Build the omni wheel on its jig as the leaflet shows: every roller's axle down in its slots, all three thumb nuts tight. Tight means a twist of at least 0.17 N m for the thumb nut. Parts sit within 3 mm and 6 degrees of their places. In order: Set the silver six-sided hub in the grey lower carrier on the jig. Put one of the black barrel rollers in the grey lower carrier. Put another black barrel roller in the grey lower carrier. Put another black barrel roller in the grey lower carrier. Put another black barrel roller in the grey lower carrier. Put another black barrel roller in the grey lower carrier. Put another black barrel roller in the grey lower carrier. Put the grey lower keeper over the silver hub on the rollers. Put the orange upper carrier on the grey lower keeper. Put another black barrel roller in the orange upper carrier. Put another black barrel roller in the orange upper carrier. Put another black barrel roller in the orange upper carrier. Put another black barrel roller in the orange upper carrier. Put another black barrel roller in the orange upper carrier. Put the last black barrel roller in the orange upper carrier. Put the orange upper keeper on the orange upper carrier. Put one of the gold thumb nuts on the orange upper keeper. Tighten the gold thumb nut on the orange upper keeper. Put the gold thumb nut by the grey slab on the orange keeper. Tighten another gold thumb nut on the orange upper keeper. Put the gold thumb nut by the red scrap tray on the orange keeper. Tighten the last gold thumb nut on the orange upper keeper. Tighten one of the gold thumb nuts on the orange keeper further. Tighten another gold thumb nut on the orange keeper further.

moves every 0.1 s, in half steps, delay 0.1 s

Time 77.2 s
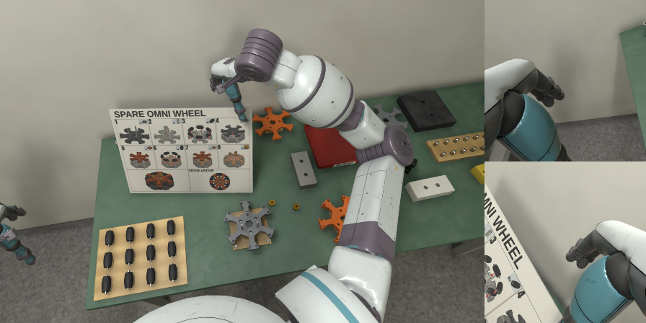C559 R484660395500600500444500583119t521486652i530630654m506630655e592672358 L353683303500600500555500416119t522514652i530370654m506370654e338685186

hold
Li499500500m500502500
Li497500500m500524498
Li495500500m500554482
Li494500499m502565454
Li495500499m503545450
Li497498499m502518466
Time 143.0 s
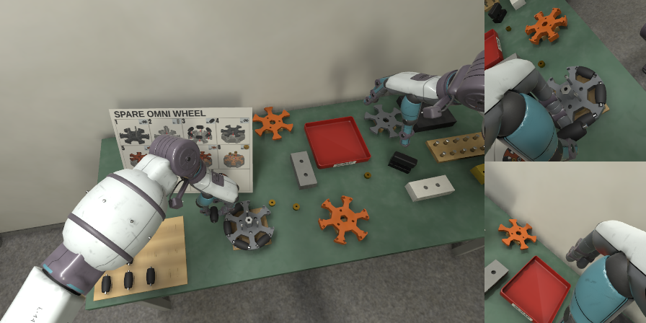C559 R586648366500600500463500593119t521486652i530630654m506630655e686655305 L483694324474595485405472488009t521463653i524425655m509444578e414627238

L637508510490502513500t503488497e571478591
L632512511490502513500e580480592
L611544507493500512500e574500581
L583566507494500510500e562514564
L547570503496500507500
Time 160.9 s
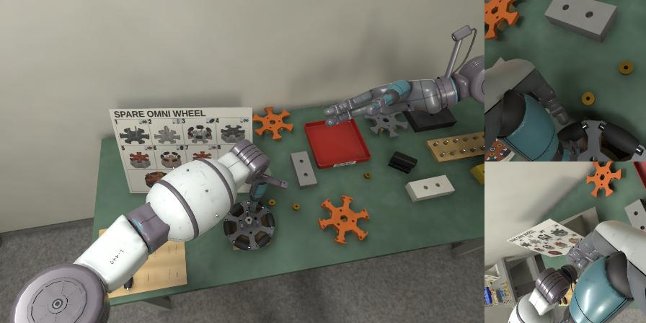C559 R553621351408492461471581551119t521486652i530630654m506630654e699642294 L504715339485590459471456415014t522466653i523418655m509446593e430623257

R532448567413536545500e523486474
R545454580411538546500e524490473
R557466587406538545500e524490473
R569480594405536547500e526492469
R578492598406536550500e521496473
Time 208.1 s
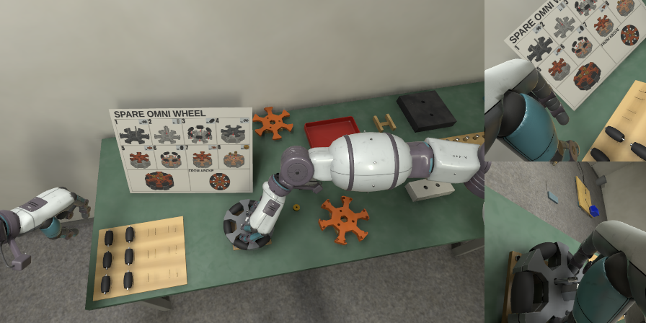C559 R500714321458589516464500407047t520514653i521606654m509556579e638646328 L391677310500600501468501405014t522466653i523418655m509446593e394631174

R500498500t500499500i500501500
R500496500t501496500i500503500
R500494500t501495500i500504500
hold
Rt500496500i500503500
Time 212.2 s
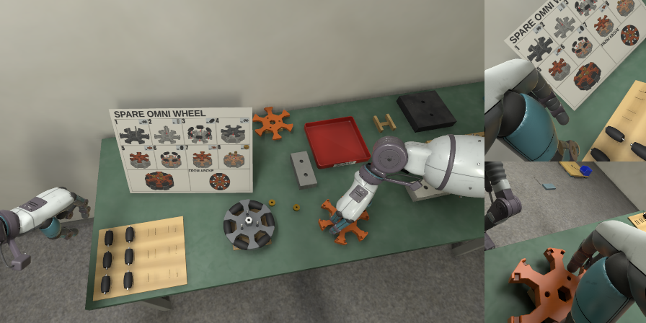C559 R572720326500600500427500432055t521507653i521610655m509554593e688640304 L391677310500600501468501405014t522466653i523418655m509446593e394631174

Rt500505500i500495500
Rt500501500i500495500
Rt500499500i500495500
Rt500504500i500497500
Rt500512500i501493500m500500497
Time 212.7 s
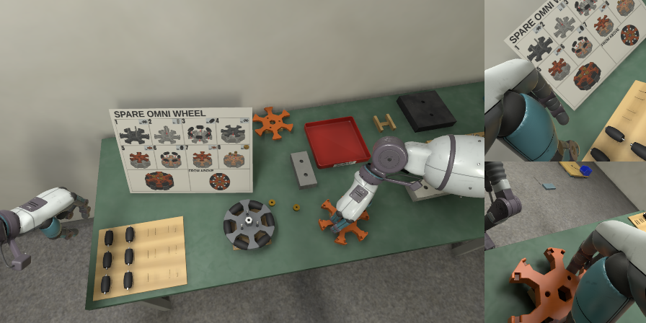C559 R572720326500600500427500432049t521510653i521604655m509554593e688640304 L391677310500600501468501405014t522466653i523418655m509446593e394631174

Rt501518499i502487499m500499496
Ri502486499m500500496
Rt501517499i501484499m500500496
Ri501484499m500500496
Rm500500496
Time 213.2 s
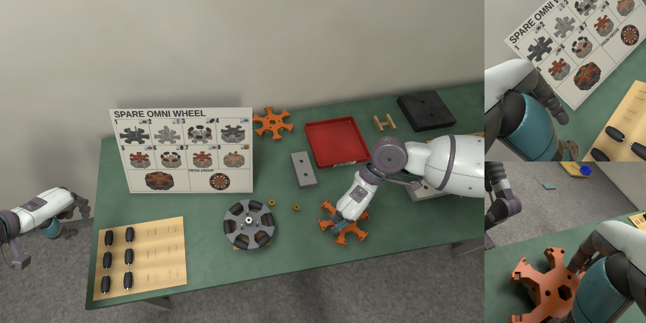C559 R572720326500600500427500432045t521513653i521604654m509554587e688640304 L391677310500600501468501405014t522466653i523418655m509446593e394631174

Rm500500496
hold
Rm500500496
hold
hold
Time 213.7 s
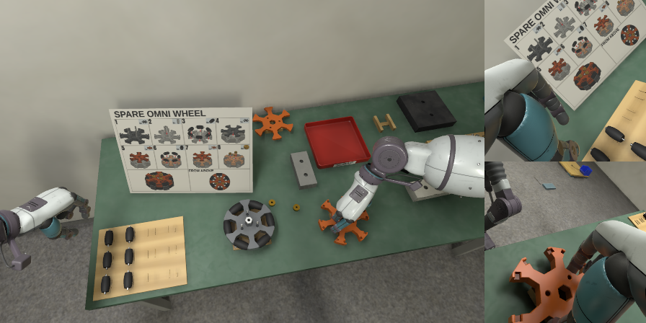C559 R572720326500600500427500432045t521513653i521604654m509554580e688640304 L391677310500600501468501405014t522466653i523418655m509446593e394631174

R497474501m500502499
R493446500e500480500
R487414499e500468500
R474396496e489466507
R440404494500502500500e463462526
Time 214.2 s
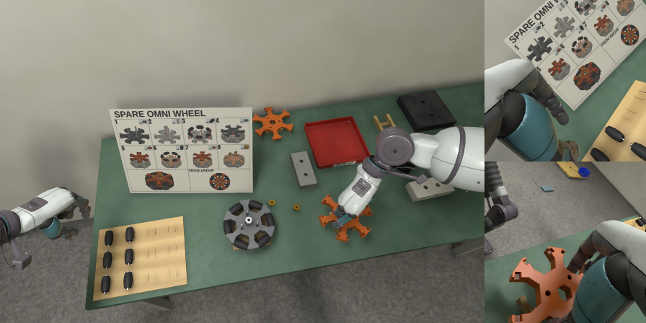C559 R570707326500600500427500432046t521513653i521604654m509556579e688636304 L391678310500600501468501405014t522466653i523418655m509446593e394632174

R405430493e434464546
R381466495497502501500e409474559
R369488494e398482562
R368498493499504502500e391486557
R369498492e388488551
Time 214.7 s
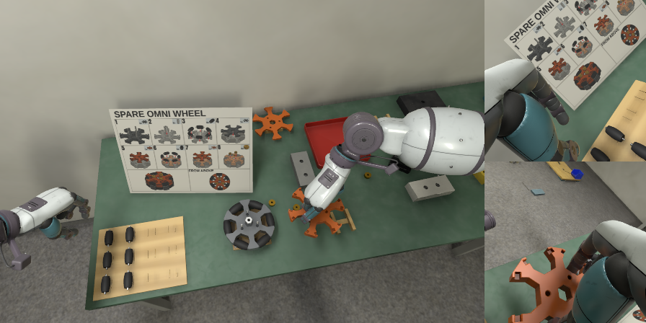C559 R542694324500600499426499433046t521513653i521604654m509556579e670628316 L391677310500600501468501405014t522466653i523418655m509446593e394631174

R369498492502504501500e384488546
R369500492e385492537
R376504491501504503500e389496530
R389510493e402498522
R420516495
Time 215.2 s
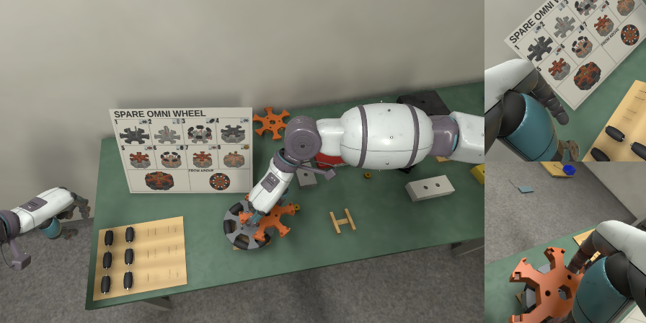C559 R509694322501600499424500435046t521513653i521604654m509556579e639625327 L391677310500600501468501405014t522466653i523418655m509446593e394631174

R449518499
R478516501501502503500
hold
hold
hold
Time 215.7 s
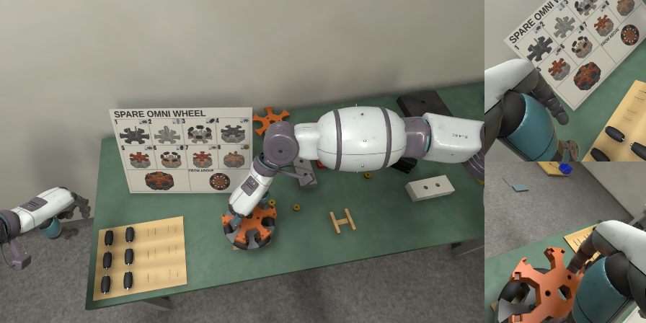C559 R499698321500600499423499436046t521513653i521604654m509556579e627627330 L391677310500600501468501405014t522466653i523418655m509446593e394631174

hold
R500504500502500501500
R500510500503502499500
R500512500
R500510500
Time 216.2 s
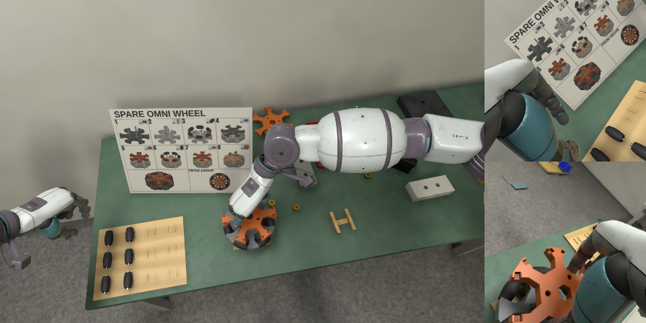C559 R499699321500600500423500437046t521513653i521604654m509556579e627627330 L391677310500600501468501405014t522466653i523418655m509446593e394631174

R500510500
R500510500
R500512500e500496500
R500512500e500496500
R500510500e497502501
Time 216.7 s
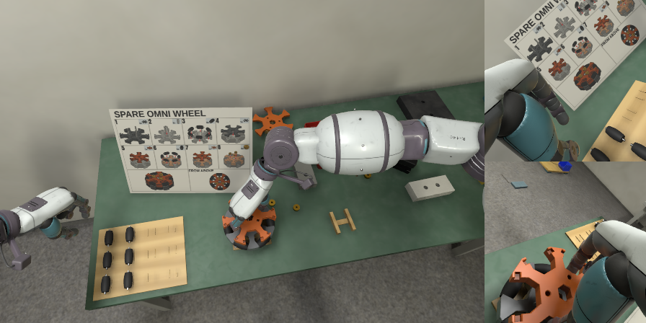C559 R499702321500600500423500437046t521513653i521604654m509556579e627628330 L391678310500600501468501405014t522466653i523418655m509446593e394631174

R499508502e497504501
R500512500e497504501
R500512500e497506501
R500510500e497504501
R500512500e497504501
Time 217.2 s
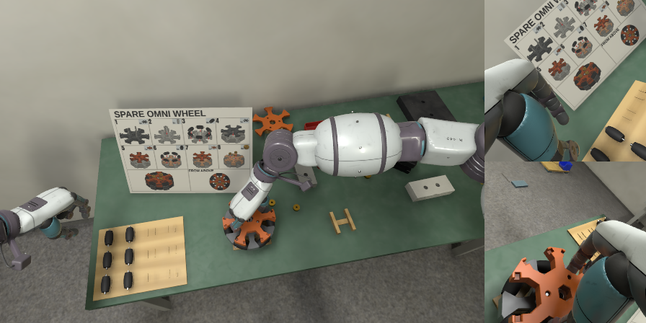C559 R499705322500600500423500436046t521513653i521604654m509556579e627629330 L391677310500600501468501405014t522466653i523418655m509446593e394631174

R500514500e499512502
R500510500
R502512501
R500508500
R500510500
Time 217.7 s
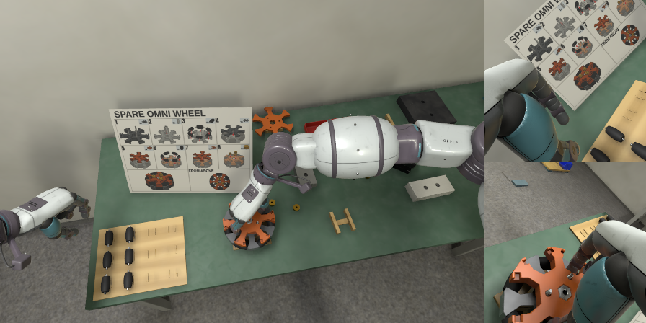C559 R499708322500600500423500436046t521513653i521604654m509556579e626631330 L391677310500600501468501405014t522466653i523418655m509446593e394631174

R500510500
R500506500
R500502500
hold
hold
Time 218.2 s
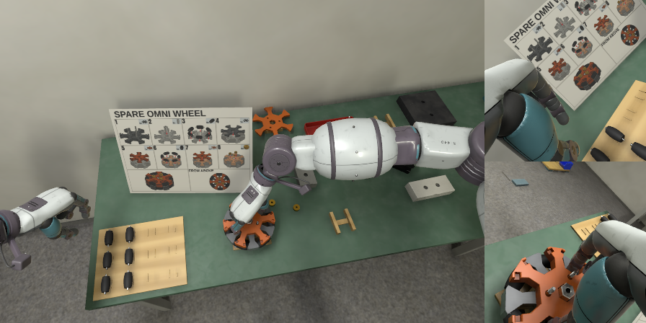C559 R499710322500600500423500436046t521513653i521604654m509556579e626633330 L391677310500600501468501405014t522466653i523418655m509446593e394631174

R500500500
R500502500t501512499i501488499
Rt500504500i500496500
Rt500499500i500501500
hold
Rt500499500
Rt500499500i500501500
Rt500497500i500503500
Rt500494500i500506500m500499504
Rt500494500i500504500m500500507
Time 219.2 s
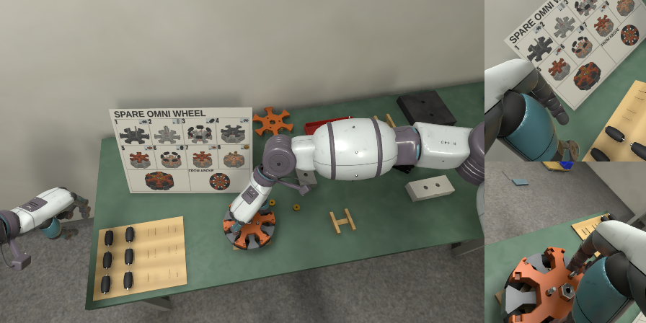C559 R499710322500600500423500436052t521510653i521608654m509556579e626633330 L391677310500600501468501405014t522466653i523418655m509446593e394631174

Rt500495500i500501500m500500507
Rm500500507
Rm500499506
Rt501500500m500499505
hold
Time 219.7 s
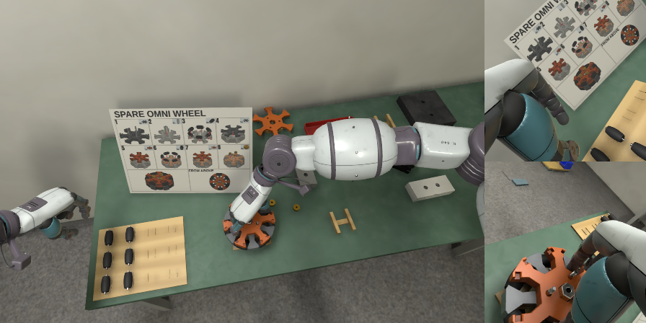C559 R499710322500600500423500436058t521504653i521610654m509555591e626633330 L391677310500600501468501405014t522466653i523418655m509446593e394631174

Rt501501500
R500496500 L500500500500502500500t499503500i499498500
R502474501500502500500t500502500 L505506496500510500500t499505500i499496500
R505448503500504500500e515466495 L511514493500520500500t500504500
R526426519500516500500e540448489 L516522489500534500500e499506513
R551420536500530500500e571446480 L521528485500544500500
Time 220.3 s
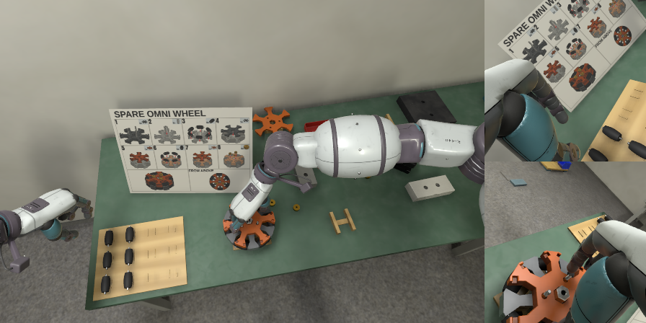C559 R500705322500600500422500438056t522505653i521610654m509554592e627629330 L392679309500600501461501408019t521470653i522414655m509446593e394632175

R581434559500538500500e597456473 L527530484500552500500
R602462570500540500500e610474467 L529538483499556502500
R609474579500538500500e612490464 L527540484497558501500
R608476581500538500500e605490459 L527544484497558501500
R609478579498538499500e597492457 L527552484498558499500
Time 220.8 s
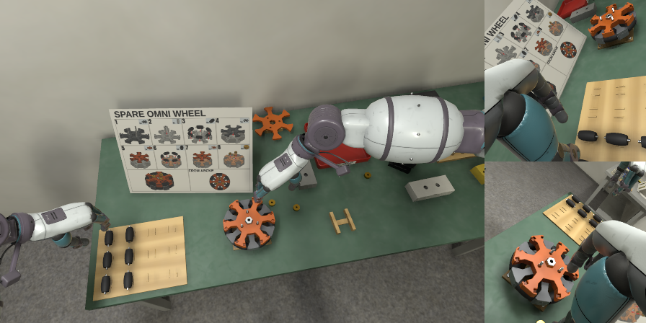C559 R524690340500600501405500469056t522506653i521610654m509554592e658619320 L399688304500600501420500440020t521470653i522414655m509446593e394635182

R608480576498538499500e591498455 L528564482498556499500
R607478578500538500500e586494452 L524572484497548501500
R609478579500540500500e575498455 L519578488497540501500
R609476579501540498500e571500454 L512566491497526501500
R609478579501538498500e562502456 L508546495497512501500
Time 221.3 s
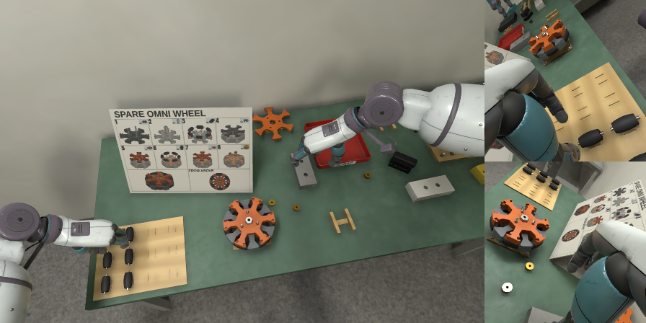C559 R550685358500600500400500501056t522506653i521610654m509554592e676619310 L405704300500600501403500477020t521470653i522414655m509446593e395640189

R609478579500538500500e553502460 L504522498500504500500
R608478576500538500500e550504461
R601478572501536498500e539502468
R591482566501532498500e530504474 L499500502
R569488552501524498500e523512481
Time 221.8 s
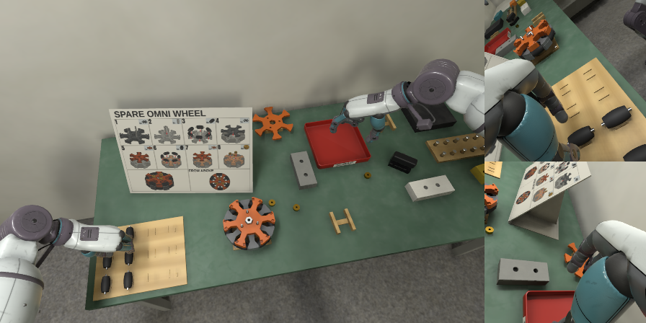C559 R578679379499600500407499536056t522506653i521610654m509554592e690620300 L406710299500600501401500483020t521470653i522414655m509446593e395642191

R546488536501518498500e516518489
R523496516
R507500504
hold
hold
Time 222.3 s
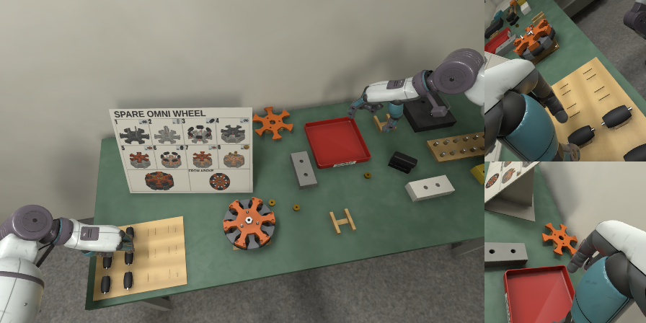C559 R589677387500600500412500548056t522506653i521610654m509554592e694623297 L406711300500600501401500483020t521470653i522414655m509446593e395642191

L507524500499502502500
L513546501t500498500i500501500
R499500502 L511554502t500494500i501504500
L503546499t500495500
L500526500t500496500i500504500
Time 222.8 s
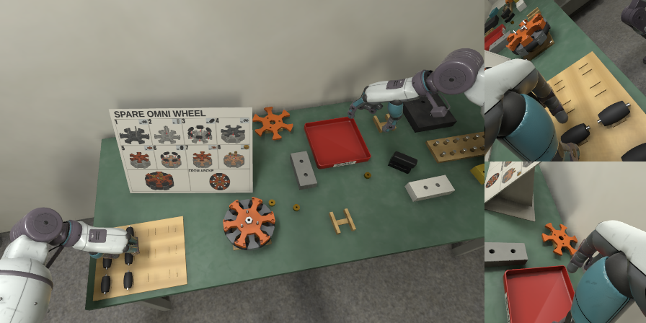C559 R589677387500600500412500548056t522506653i521610654m509554592e694623297 L408718300499600500401499484017t522468653i523415655m509446593e395645192

Lt500497500i500504500
Lt500497500i500504500
Lt500496500i501504500
Lt500496500i501504500
Lt499500500i500501500
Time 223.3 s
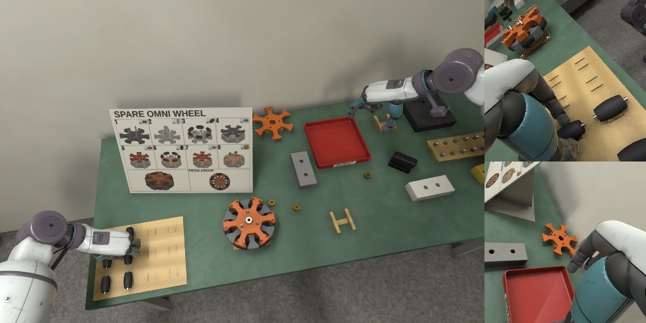C559 R589676387500600500412500548056t522506653i521610654m509554592e694623297 L408721300499600500401499484009t522462653i523421655m509446593e395646192

Lt500496499i500504499m500500499
Lt501492497i501509497m500501496
Lt501489497i502511497
Lm500500496
L500496500t501489497i502511497m500500496
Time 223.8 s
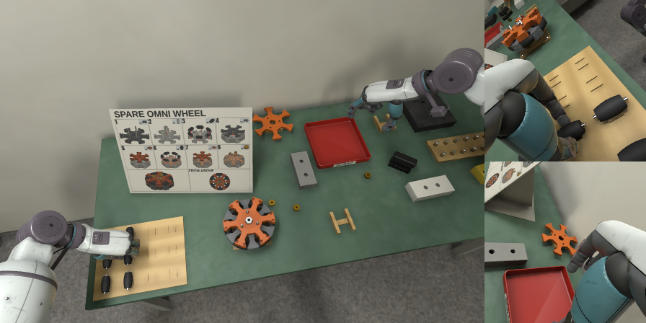C559 R589677387500600500412500548056t522506653i521610654m509554592e694623297 L408721300499600500401499484006t522461653i524423654m509446589e395646192

L502476501498502499500i501511497m500500496
L503450502499502497500m500500496e500480500
L508418503500504496500e500470500
L514396504500506496500m500500496e500468507
L540394515501512491500e503472521
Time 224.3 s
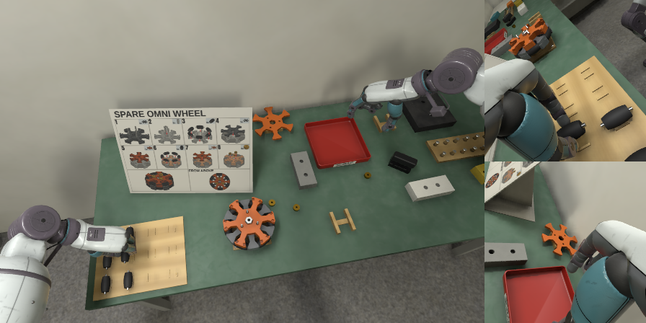C559 R589677387500600500412500548056t522506653i521610654m509554592e694623297 L409712300501600500401501485006t522461653i524423655m509446584e395642192

L569412526500516486500m500500497e507476537
L593446539499520483500m500499498
L611480545500522481500
L619500548503524480500e517514567
L619502548504524479500e521512569
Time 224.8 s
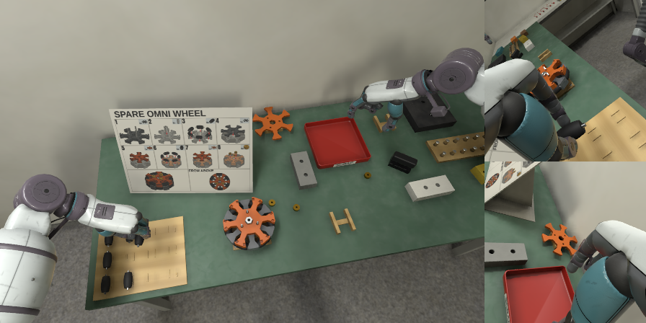C559 R589676387500600500412500548056t522506653i521610654m509554592e694623297 L428692307513599500401513500006t522461653i524423655m509445580e397639202

L618502545505522477500e523518573
L618502545506522478500e526524575
L618504545508522479500e529526575
L617506547508522479500e535528576
L604524541508520479500
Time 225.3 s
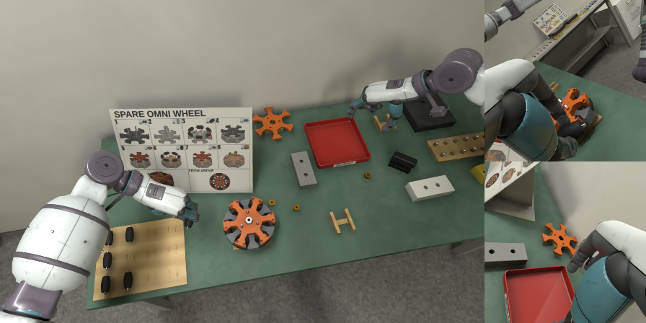C559 R589676387500600500412500548056t522506653i521610654m509554592e694623297 L461693320531595500408531522006t522461653i524423655m509445579e404643222

L587538535507518481500e535564557
L556550520507514485500
L529542511505508491500
L510522504
L503508499501500498500
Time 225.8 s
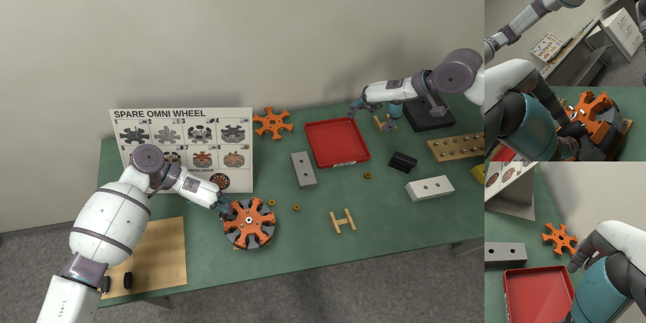C559 R589677387500600500412500548056t522506653i521610654m509554592e694623297 L481702327544590499417541537006t522461653i524423655m509445579e412656235

hold
hold
hold
L502502501
L505504503
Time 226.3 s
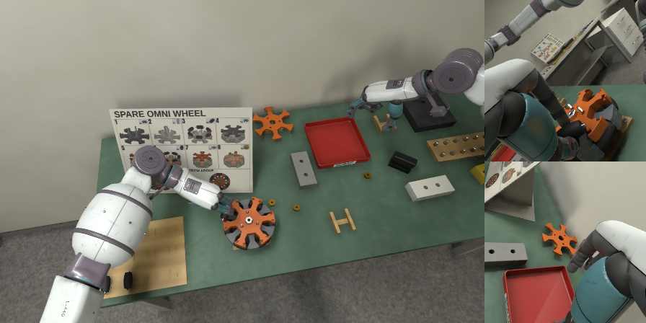C559 R589677387500600500412500548056t522506653i521610654m509554592e694623297 L481703327545589499417542538006t522461653i524423655m509445579e412657235

L507506504500498500500
L507506504
L505508503
L502508501
L500508500
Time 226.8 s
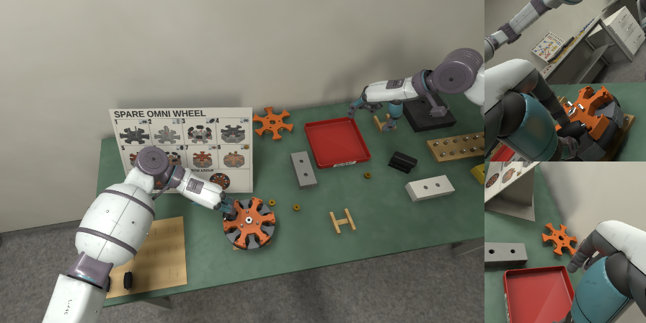C559 R589676387500600500412500548056t522506653i521610654m509554592e694623297 L483704328545589500417542537006t522461653i524423655m509445579e413658236

L498508499
L498508499
L498506499
L500504500
L500504500497500501500
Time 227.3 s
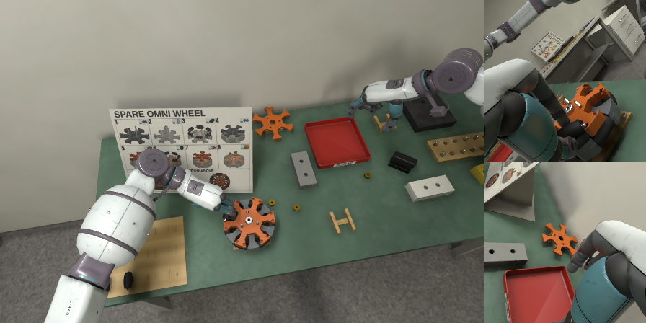C559 R589676387500600500412500548056t522506653i521610654m509554592e694623297 L482706328545589500417542537006t522461653i524423655m509445579e413659235

L502504501489500503500
L502504504481500507500
L503504507479500508500e519486533
L503504507481500507500
L502504504488500504500t502490497m500499499
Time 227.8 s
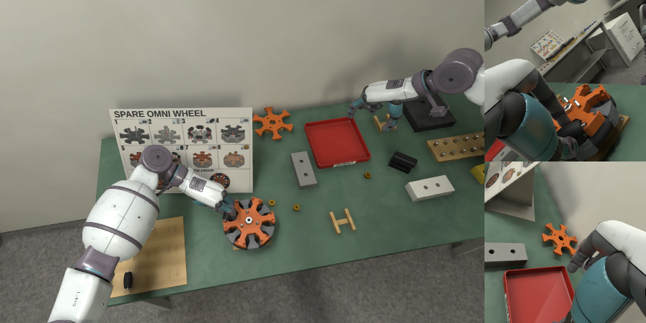C559 R589676387500600500412500548056t522506653i521610654m509554592e694623297 L483707328542590490415543532006t522461653i523423655m509445579e415658240

L502508501
L500508500
L500506500
L500504500
hold
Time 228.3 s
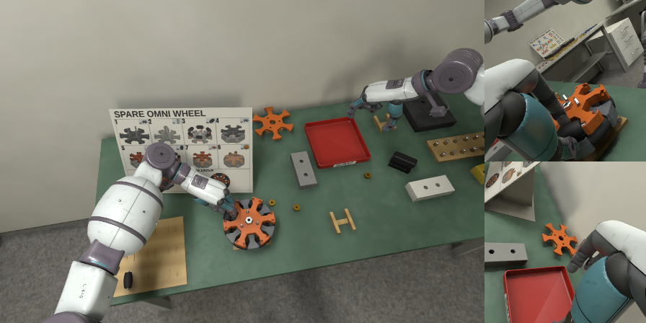C559 R589676387500600500412500548056t522506653i521610654m509554592e694623297 L483709329540590485415543530007t522461653i524423655m509444579e417658242

hold
hold
L500500500t501495499i501505499
L500498500t500501500i500501500
Li500499500
hold
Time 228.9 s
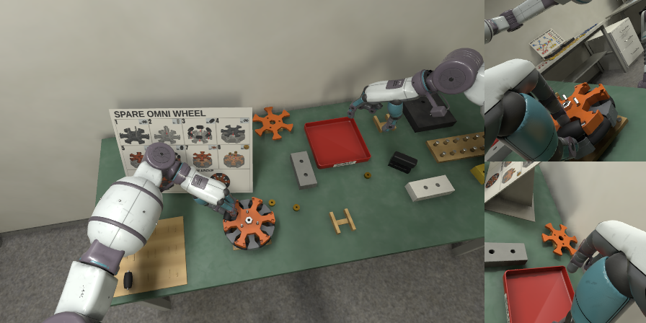C559 R589676387500600500412500548056t522506653i521610654m509554592e694623297 L483709329540590485415543530008t522462653i524422655m509444579e417658242

Lt500501500i500499500
Li500499500
L499498502t500502500i499498500
L491480504
L481458505501498503500i500499500m500501502
L461440499500494507500t500504500i499496500m500501507e483456485
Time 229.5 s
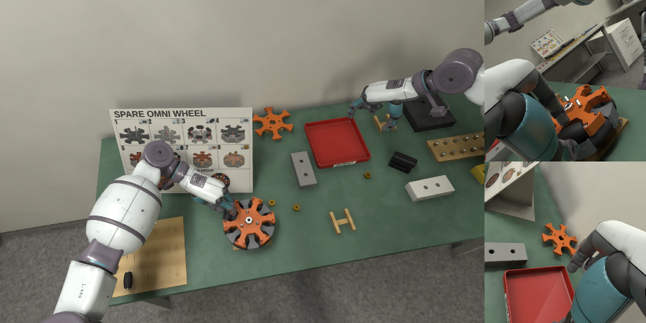C559 R589677387500600500412500548056t522506653i521610654m509554592e694623297 L481705329540591485414542529012t521464653i523419655m509444579e417656242

L441436492499488513500t500505501i499495500m500500507
L413452484499484516500m499500506
L393478479500480519500t500503500m499499505e464468445
L382494478500480519500m500500503e466470444
L381496480500480519500m500500503e471474444
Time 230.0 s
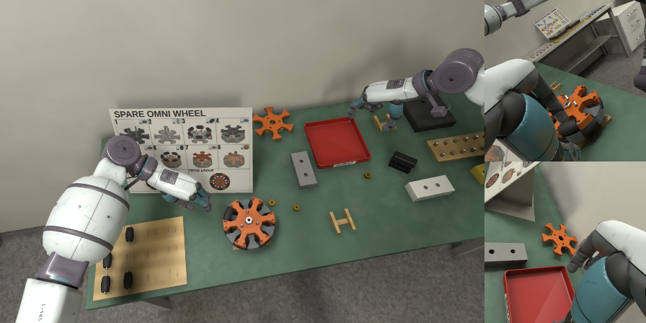C559 R589676387500600500412500548056t522506653i521610654m509554592e694623297 L457695326528596490406529516020t521470653i522414655m508445589e408645230

L382500478500480519500e474480451
L382498478502480520500m500500502e476480452
L382498478502480520500m500500502e479482454
L382500478503480518500e482484453
L383510477505480519500m500501502e482490456
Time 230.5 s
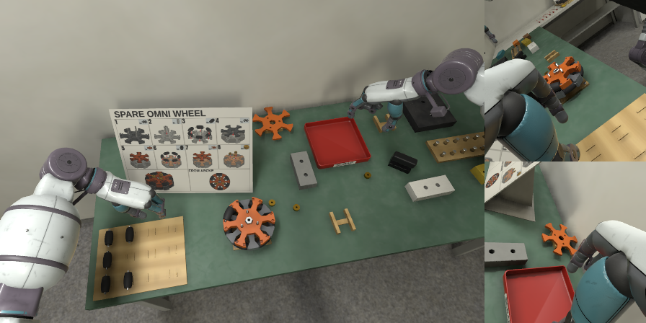C559 R589676387500600500412500548056t522506653i521610654m509554592e694623297 L427695321514599495401514499020t521470653i522414655m509445591e403642220

L391524479505480519500e485496460
L415548485504482517500m500500501e488508469
L443568490504486512500e491518476
L470566495504492509500e495518485
L487550499501496506500e498514492
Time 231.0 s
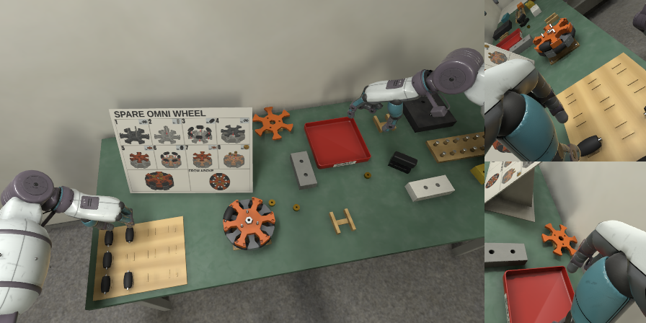C559 R589677387500600500412500548056t522506653i521610654m509554592e694623297 L404708316501600500401501484020t521470653i522414655m509446593e399643210

L497524501
hold
hold
hold
L506524499
